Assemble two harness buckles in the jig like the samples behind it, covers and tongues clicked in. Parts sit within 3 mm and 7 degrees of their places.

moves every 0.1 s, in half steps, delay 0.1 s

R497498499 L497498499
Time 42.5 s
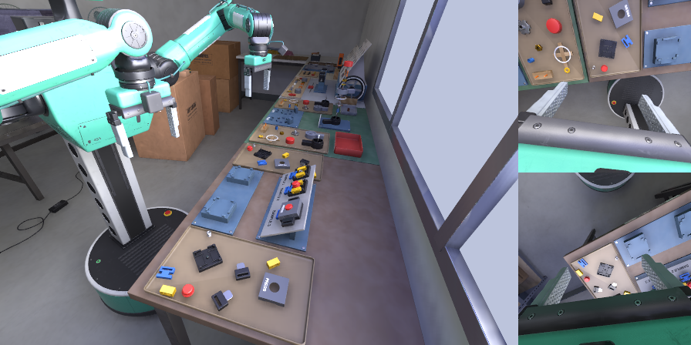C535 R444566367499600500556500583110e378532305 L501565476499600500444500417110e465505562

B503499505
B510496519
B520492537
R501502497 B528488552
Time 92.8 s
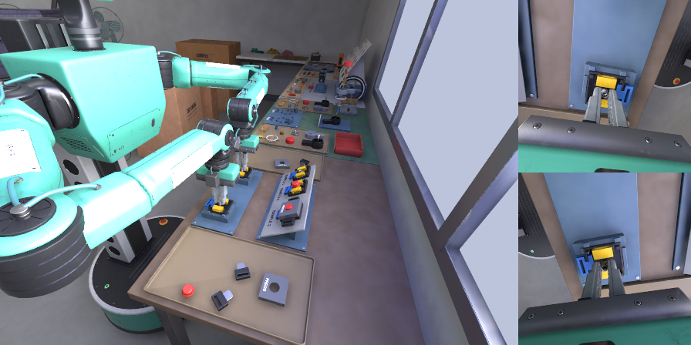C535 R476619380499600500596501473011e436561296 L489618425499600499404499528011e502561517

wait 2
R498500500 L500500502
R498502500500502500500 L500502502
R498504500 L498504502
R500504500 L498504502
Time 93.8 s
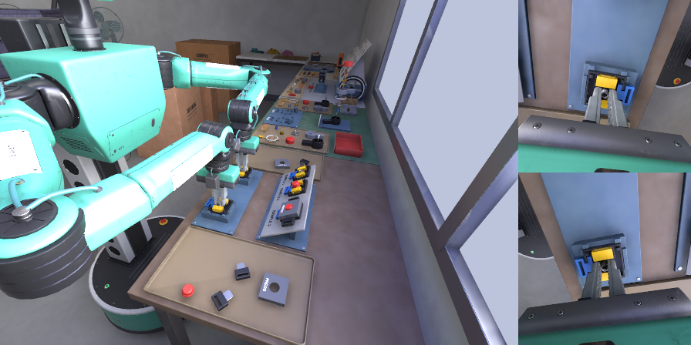C535 R476621380499600500596501472011e436562296 L489620425499600499404499528011e502562517

L498502500
hold
hold
R500500502500500500506 L498500500500500500506
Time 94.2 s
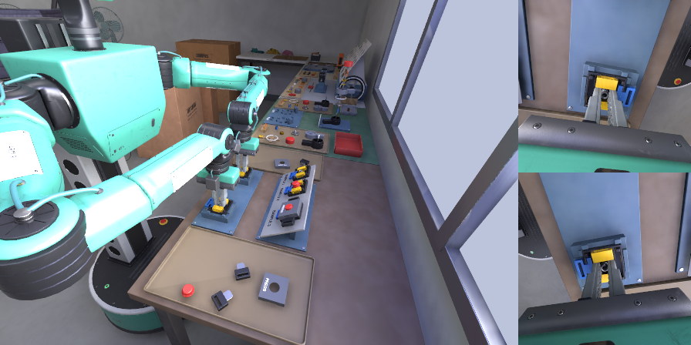C535 R476622380499600500596501472011e436563296 L489621425499600499404499528011e502563517

hold
hold
R498498500
hold
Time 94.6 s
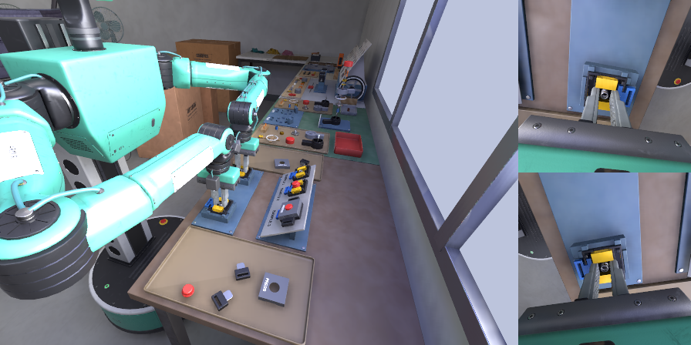C535 R476622380498600500596502472017e436563296 L489621425499600499404499528017e502563517

hold
hold
R498484500500502500500 L498488502
R498472494500506500500 L498476506
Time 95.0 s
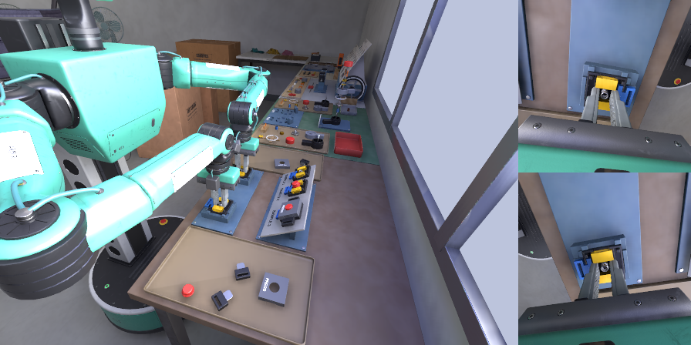C535 R476621380498600500596502471017e436562296 L489621425499600499404499528017e502562517

R492468470500520500500 L502468524
R486474441500534500500e453482461 L503470546
R484484415498554498500e434484450 L505482570
R481496403498570498519e418494444 L506496588500500500519
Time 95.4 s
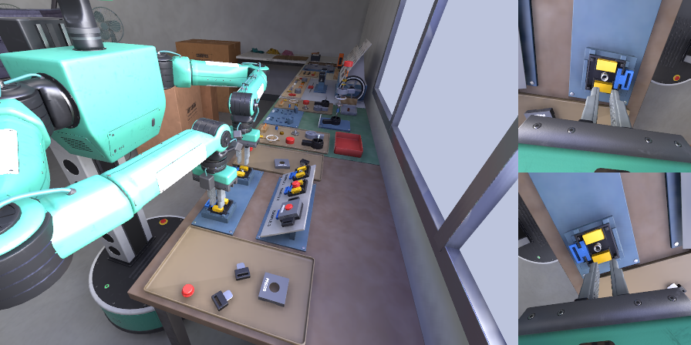C535 R474616369499600500586501448017e427559289 L490615434499600499404500528017e499559527

R481504397500582500500e412500448 L509504598
R483506397500586500500 L509506598
R481508397500588500500 L509508598
R481508397498588500500 L509508598
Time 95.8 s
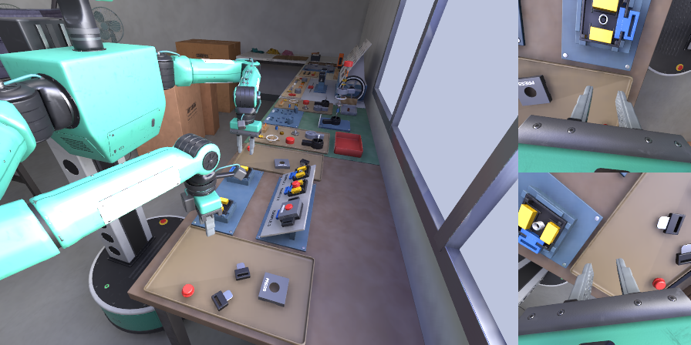C535 R471617346499600501539501408036e407559278 L492617455499600499404500528036e487559548

R481508395498584500500 L509508598e434488583
R483508397498576500500 L509510594e433486575
R484514407500562500500 L506514582
R485518423500544500500 L505520566
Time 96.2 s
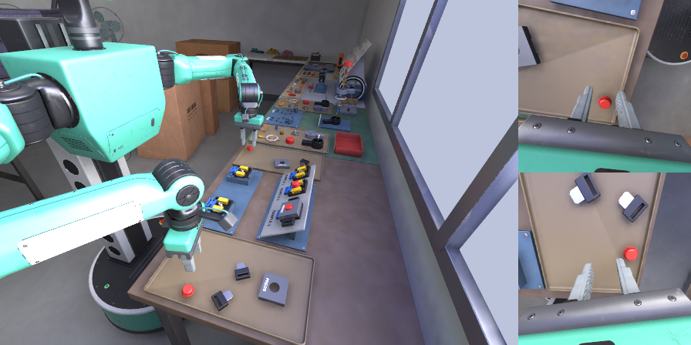C535 R468620325499600501483501401036e390558273 L493619474499600499404500528036e472557565

R491520451498524498500 L503520542
R496520474498510498500 L502518522
R497514492 L501512508
R498504498500500500500
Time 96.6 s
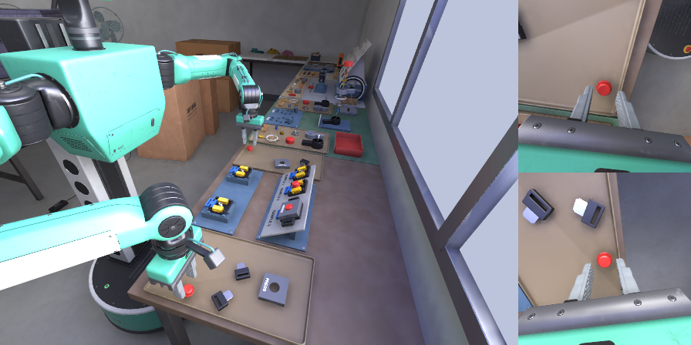C535 R467624317500600500472500404036e386559272 L494623480499600499404499528036e467557569

hold
hold
R498506502 L498506500
R498514504 L498514500
R500516502 L498518500
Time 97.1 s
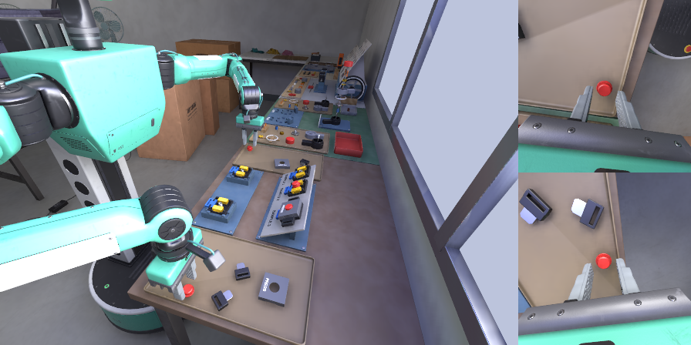C535 R466625318499600500472500404036e386560272 L494624480499600499404500528036e467558569

R500514500 L498514500
R498510500 L498508500
L498504500
R498500502
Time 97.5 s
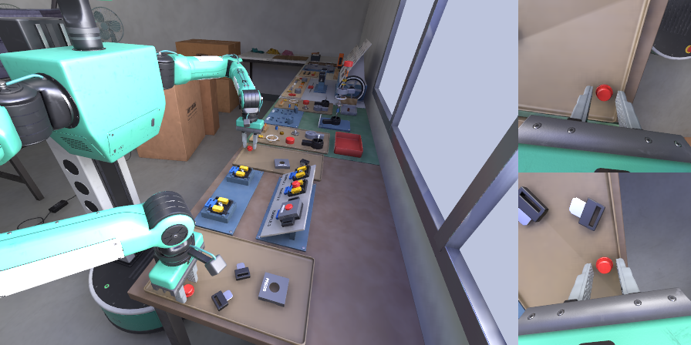C535 R467628318499600500472500404036e386561272 L494627480499600499404499528036e468558569

hold
hold
R498498500500500500464 L500498500500500500464
hold
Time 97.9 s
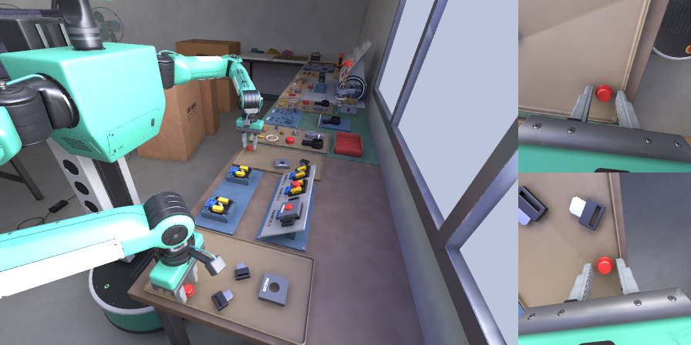C535 R467628318499600500472500404024e386561272 L494627480499600499404499528033e468558568

hold
hold
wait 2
R498484500 L498486502
R498468502 L498472500
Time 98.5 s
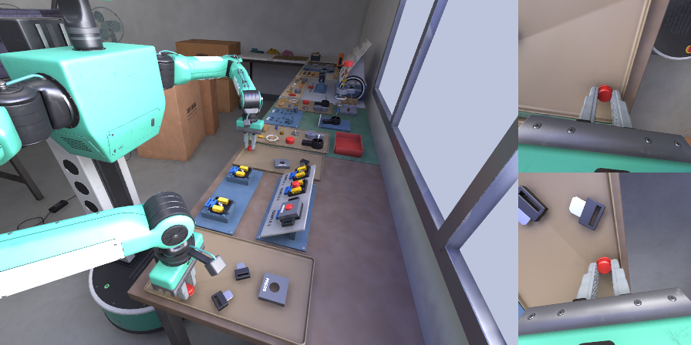C535 R467628318499600500472500404020e386560272 L494627480499600499404499528021e468558569

R499450510 L498454496
R502440524e520478503 L497444484
R508446554 L493448456
R514464581 L491460430
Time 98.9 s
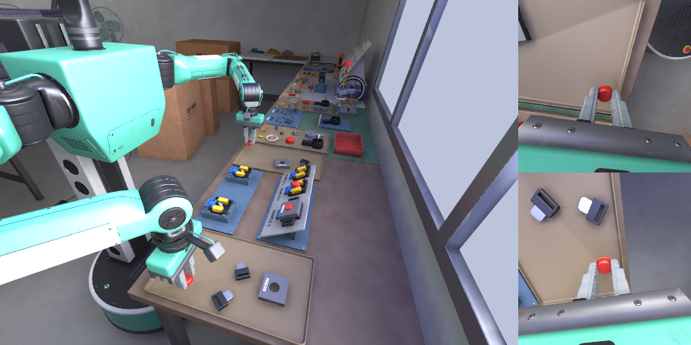C535 R467617321500600500472500404020e389557273 L494617478499600499404500528021e471556566

R515484597 L490476412e573500427
R515492601 L490488407e574498417
R513496603 L487494405
R515496603 L487496405
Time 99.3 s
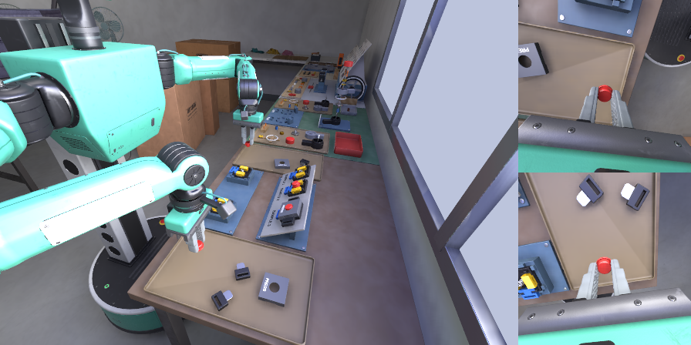C535 R471614345499600500472500404020e406558278 L492613457499600500404499528021e487556549

R515496603e589502540 L487496405
R513496603 L488496407
R513496599 L488498411
R512498593 L490500418
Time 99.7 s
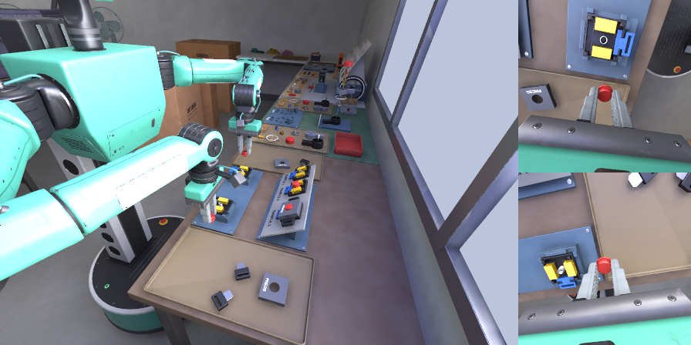C535 R473613364499600500472500404020e425559287 L490612439499600500404499528021e498558529

R511504577 L491506434e524504434
R508510558 L493510452e515504453
R502512536 L494512472e508506471
R499514518 L497512486
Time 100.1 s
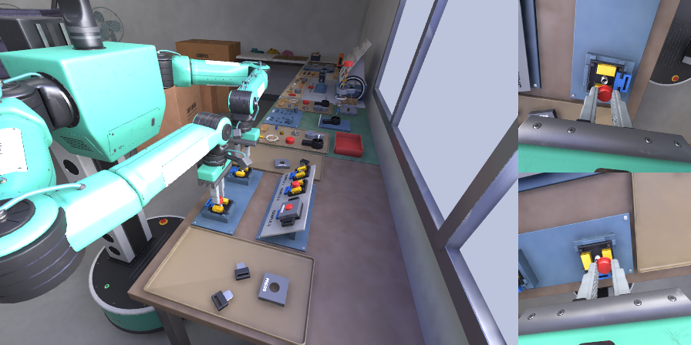C535 R475615379499600500472500404020e435561296 L489614426499600500404499528021e502559517

R500508506 L498506496
hold
R498498500
hold
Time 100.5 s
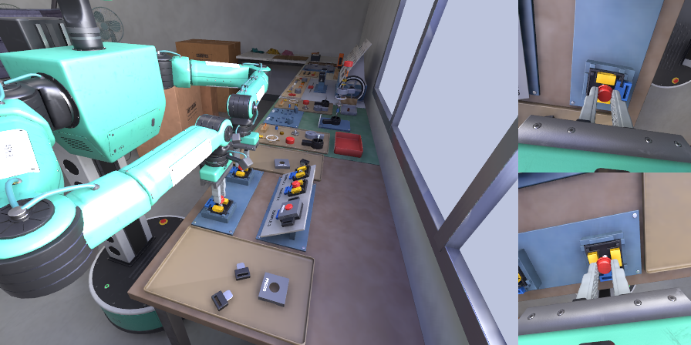C535 R476616380499600500472500404020e436562296 L489616425499600499404499528021e502559517

hold
R498500498 L500502502500498500500
R498504498500496500500 L500504502500494500500
R498504498500488500500 L498504502500488500500
R500504500500480500500 L498504500500480500500
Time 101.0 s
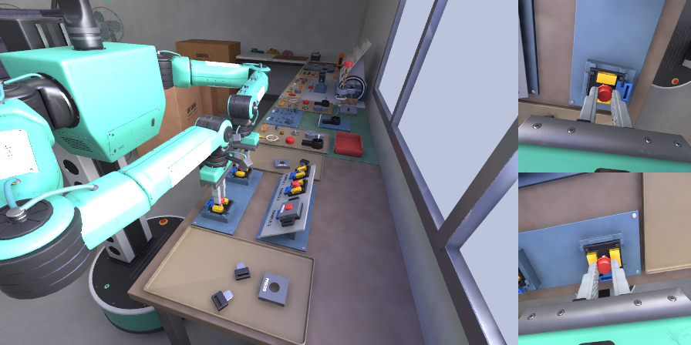C535 R476617380499600500474500403020e435562296 L489617425499600499403499525021e502560517

R500504500500474500500 L498502500500474500500
R498504500500468500500 L498502500500470500500
R498504500500468500500 L498504500500468500500
R498504500500468500500 L498504500500468500500
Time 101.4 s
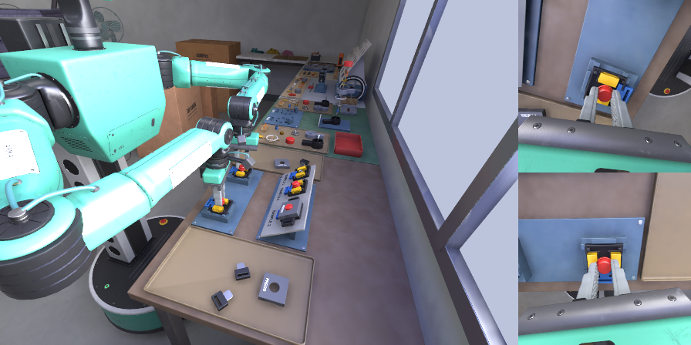C535 R476618380499600500495500400020e435562296 L489618425499600499400499505021e502561517

R498504500500474500500 L498504500500472500500
R498502500500480500500 L498504500500480500500
R498502500500488500500 L498502500500490500500
hold
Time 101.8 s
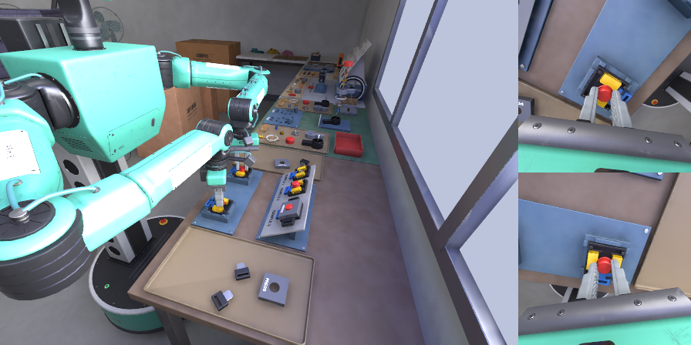C535 R476619380499600500513500401020e435562296 L489619425499600499401499487021e501562517

hold
R498498502500500500510 L498500502500500500510
R498498502500500500507 L498500502500500500506
hold
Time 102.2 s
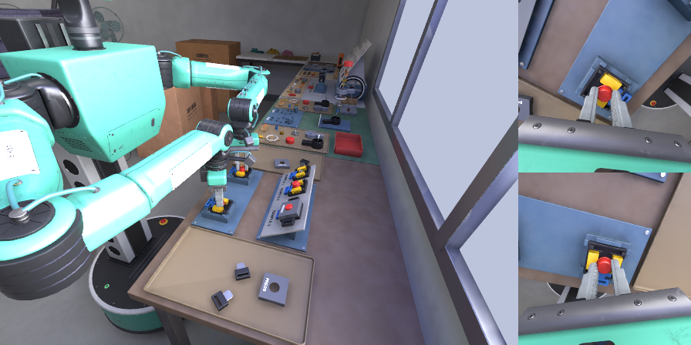C535 R476619380499600500513500401030e435562296 L489619425499600499401499487031e501563517

R498498500
hold
hold
R498486500 L498490500
R502472496500502500500 L500480500
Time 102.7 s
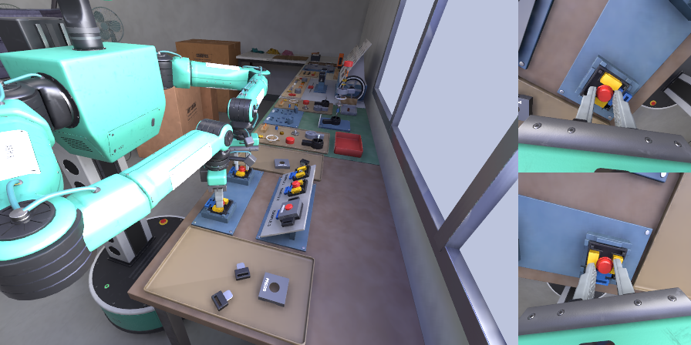C535 R476618380499600500513500401027e435562296 L489618425499600499401499487027e501562517

R510466475500504500500 L508470505
R520468448500508500500 L519468513
R529480424500512500500 L536476524500502498500
R536494409500514500540 L551488535500504498540e489488541
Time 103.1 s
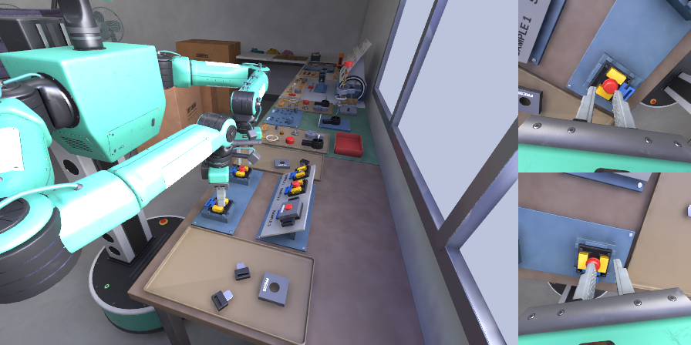C535 R480613370499600500508501400027e430559291 L493613428499600499401499488027e501559521

R542502405500516498540 L561498542500504500540e487490541
R543504405500518498535 L565504544500506500540e487492539
R548504406498520500500e475496484 L567506543500506500523
R554504408498520500500e485494491 L565506546500506500500
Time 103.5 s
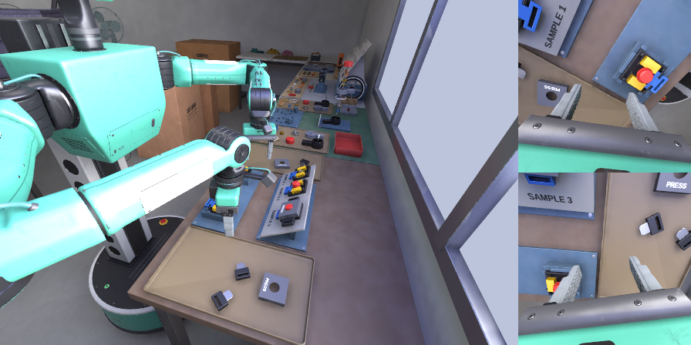C535 R490614350499600501494501400074e422558286 L507613437499600499400499492075e498557530

R558506414500520498500e498494498 L565510548500506500500
R560508418500520498500 L565512544500506500500
R565508419498518498500 L561512540500504498500
R565512425498516500500 L555516536502504498500
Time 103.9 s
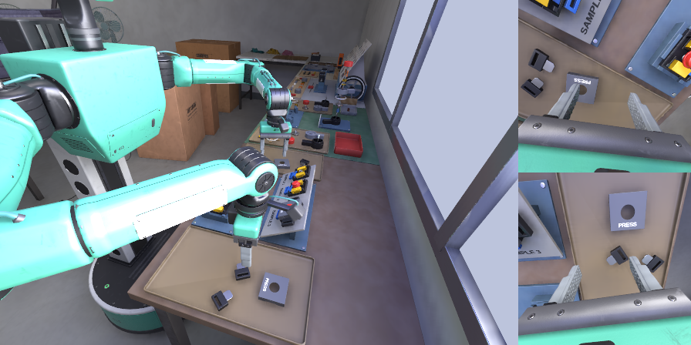C535 R504616331499600500480500402074e422557286 L521616446499600499400499496075e495558536

R556524436500512500500 L540526529
R545532451500508498500 L527530520500502500500
R526534472 L513526511
R509528489498502498500 L504516504
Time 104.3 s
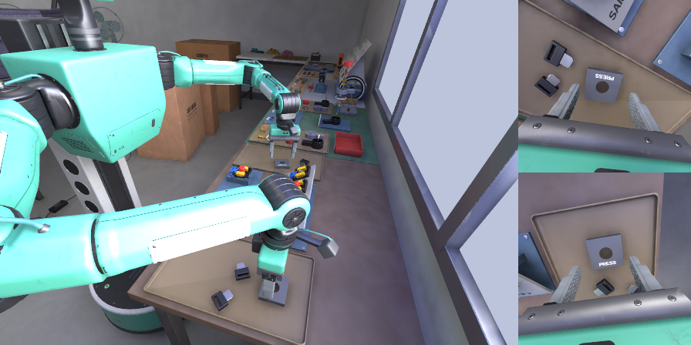C535 R514622321499600501474500404074e426560289 L528622451498600499400498497075e494560537

R500516498 L500508502
R498504500
hold
hold
R498512502 L498510500
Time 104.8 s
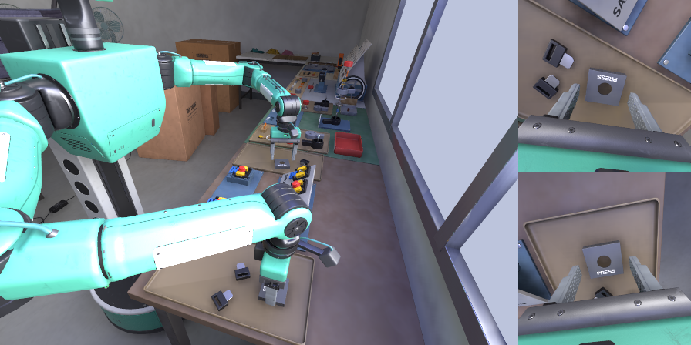C535 R514624320500600500473500404074e426561289 L528623451499600499400499497075e494561537

R498524502 L498524500
R498528502 L498528500
R498522500 L498522500
R498516500 L498514500
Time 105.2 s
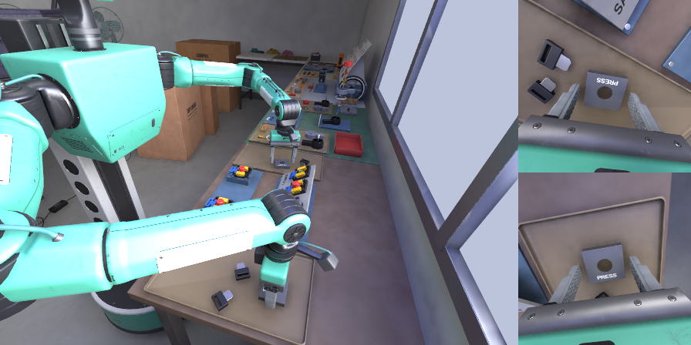C535 R515629321500600500473500404074e427564289 L528628451499600499400499497075e494563537

R498508500 L498508500
hold
hold
R498498500500500500460 L498500500500500498460
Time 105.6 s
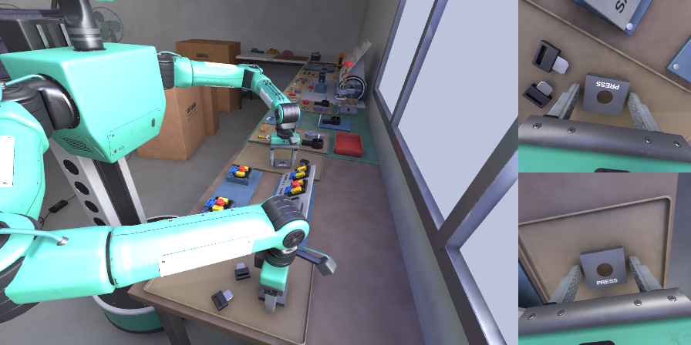C535 R515631320500600500473500404074e427564289 L528630451499600499400499497075e494564537

R498498500500500500460 L498500500500500498460
R498498500500500500460 L498498502500500500460
R498498502500500500490 L498496502500500500460
R498498502500500500490 L498498500500500500490
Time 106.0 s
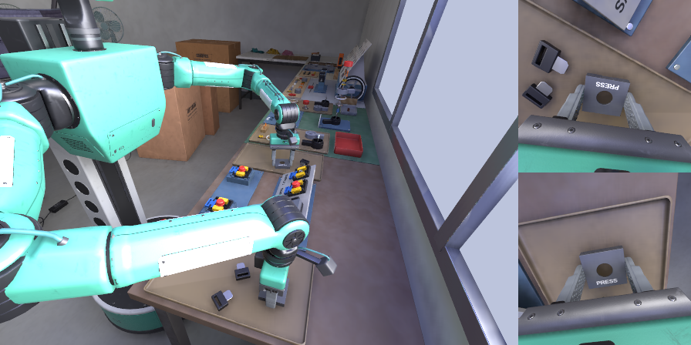C535 R515631320500600500473500404059e427564290 L528630451499600499400499497059e493564537

R498498500500500500490 L498498500500500500490
L498498500500500500490
hold
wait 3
R498484500 L498486500
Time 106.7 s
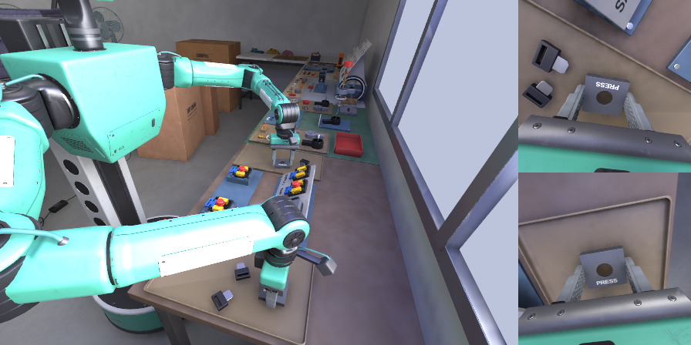C535 R515631320499600500473500404059e427564290 L528630451499600499400499497059e493564537

R498466502 L498472500500504500500
R494444506 L494452498500518500500
R487432515 L490438495500536500500e506468496
R470436536502500498500 L475436486502556498500
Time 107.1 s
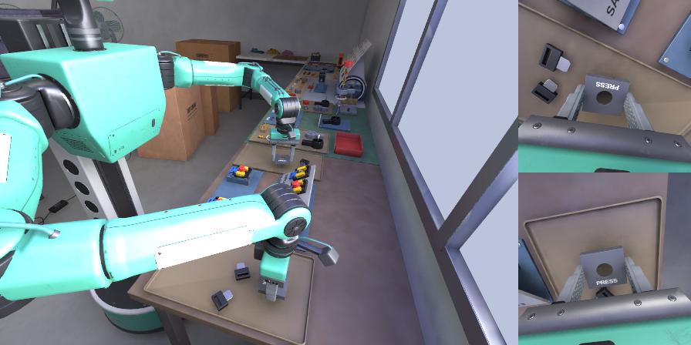C535 R514621322500600500473500404059e426560288 L528621450499600499401499511059e494560537

R452448559 L458446475502568498500
R439470574 L445464466502574498500
R437484581502500498500 L443480464502576500500
R438496585 L445494466504576500500
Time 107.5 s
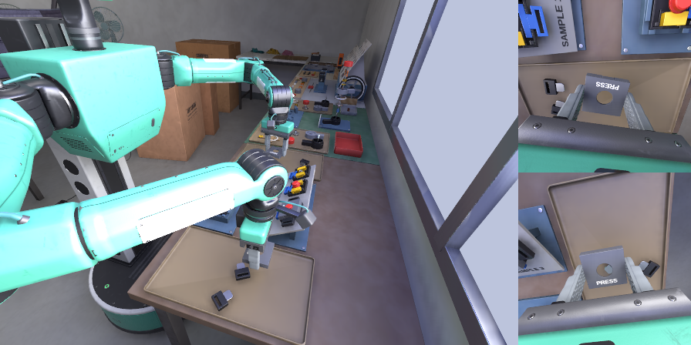C535 R502614336502600501473501404059e422558286 L518613444501600500420500560059e496556534

R440496586502502498500e500500500 L445496466504574500500e514494471
R442498590e508500505 L445496466502574500500e514494471
R444496590502500498500e517504511 L445496466502574500500e514494465
R446498592e523508514 L441498464504574500500
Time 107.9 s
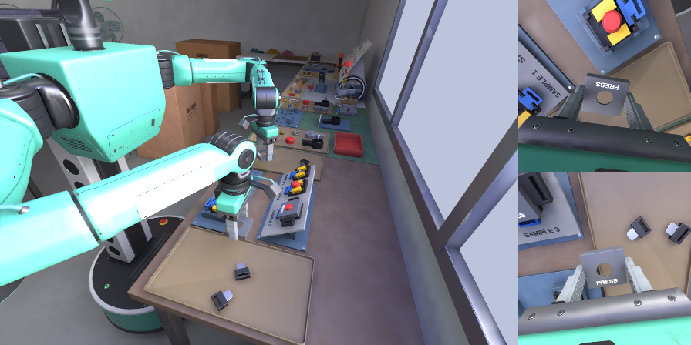C535 R489613355503600501473502404059e423558286 L506613436502600502464499593059e498555528

R450498592504500498500e529506520 L439498462504574500500
R452502592 L435498460504572500500
R456504585 L435502460502564500500
R463512569 L448514468502546500500
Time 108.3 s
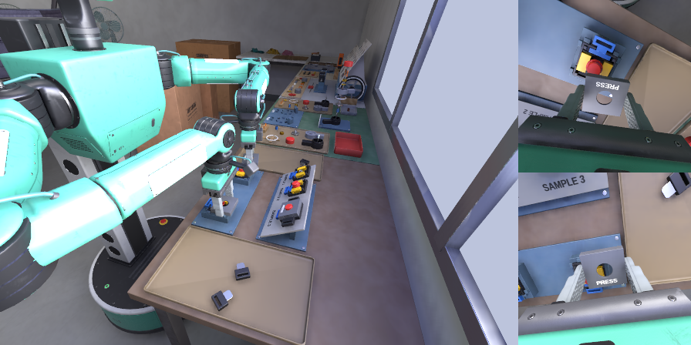C535 R479614373504600503473504404059e430560291 L493613428504600503516496599059e502555518

R473520550 L466524478502526502500
R486522527 L483524489500512502500
R495518508 L494518498
R498510502 L498508502
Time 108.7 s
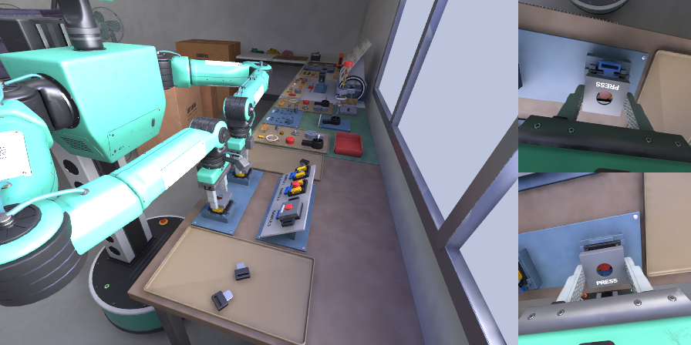C535 R475618380504600503473504404059e433563294 L489618425503600503529496596059e503558514

hold
hold
hold
R500502498 L498502502
R500506498500502498500 L498504502
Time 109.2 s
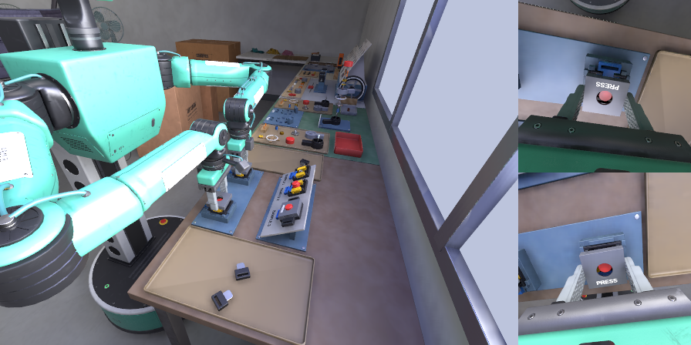C535 R476619380504600503473504404059e433563294 L489618425503600503528496596059e503558514

R498506500 L498506502
R498504500 L500504500
R498502500 L498502500
L498500502
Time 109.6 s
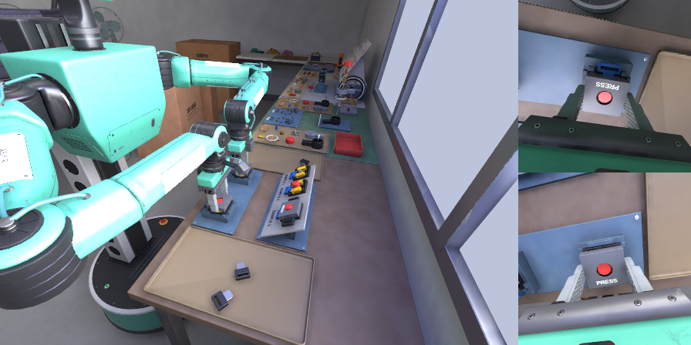C535 R476620380505600503472504404059e433564294 L489619425503600503528496596059e503559514

R500500502 L500500502
R502498504 L502500502
hold
R498498502500500502500
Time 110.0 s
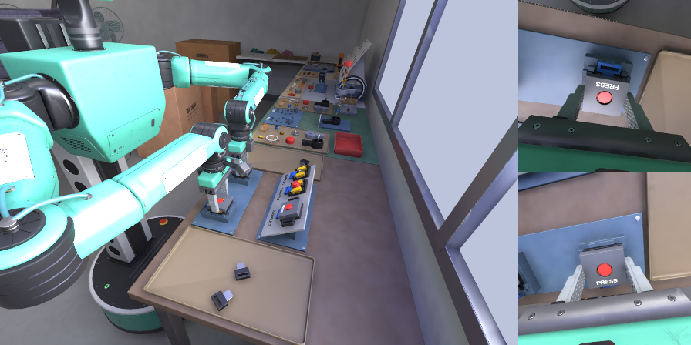C535 R476620380505600503472504404059e433564294 L489620425503600503528496596059e503559515

R498500500498500504500 L498500502500500502500
R498502500496500506500 L498500502498500504500
R498502500496500506500 L498502502496500506500
R498502500496500506500 L498502502496500506500
